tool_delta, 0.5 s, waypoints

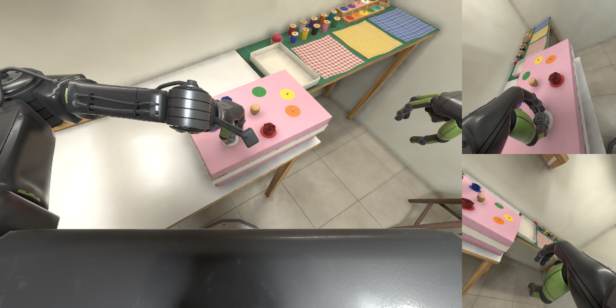R 417 351 258, -1 96 26, -26 -26 93, 43, tips 15 18 124, 24 76 125, 6 76 125, -10 40 66, -21 39 59. L 0 421 283, 0 100 1, -51 1 -86, 26, tips 15 -26 124, 24 -65 125, 6 -69 125, -10 -44 55, -22 -42 51. Base. Head 0 62. Camera 569, 0 88 47, 100 0 0

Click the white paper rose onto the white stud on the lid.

R500500500500500500501t500500500i500500500m500500500r500500500l500500500 L504500500500500500487t500501500i500499500m500499500r500500500l500500500 B500500500
